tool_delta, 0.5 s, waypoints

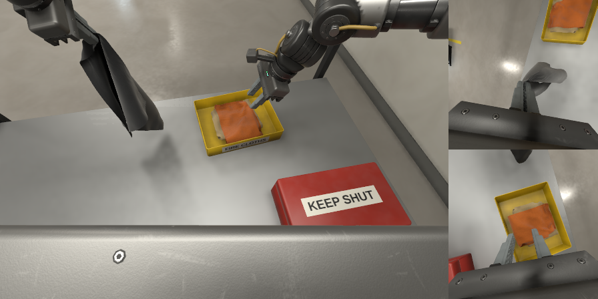R 87 463 431, -41 91 10, -14 -17 97, 36. L -278 255 411, 1 87 50, 20 48 -85, 3. Base. Head 0 61. Camera 672, 0 87 48, 100 0 0

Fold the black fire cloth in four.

R533494513508525514503 L502495496502498540497 B500500500
